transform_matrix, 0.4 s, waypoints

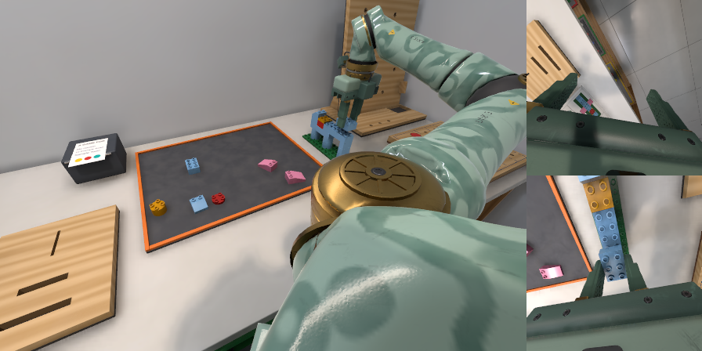R 150 -690 120, -1 -1 -100, -73 -68 1, 31. L 510 110 236, 1 0 -100, 0 100 0, 110. Base. Head -73 39. Camera 206 -82 390, 23 -74 -64, -96 -29 0
right matrix: 0.681 -0.732 -0.005 0.150 -0.732 -0.681 -0.009 -0.690 0.003 0.010 -1.000 0.120; gripper: 0.031
left matrix: -1.000 -0.002 0.006 0.510 -0.002 1.000 -0.004 0.110 -0.006 -0.004 -1.000 0.236; gripper: 0.110
base: 0.000 0.000 0.000
head: -1.273 0.688

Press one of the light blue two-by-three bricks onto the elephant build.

right matrix: 0.681 -0.732 -0.005 0.150 -0.732 -0.681 -0.009 -0.690 0.004 0.010 -1.000 0.104; gripper: 0.001
left matrix: -1.000 -0.002 0.006 0.511 -0.002 1.000 -0.004 0.110 -0.006 -0.004 -1.000 0.236
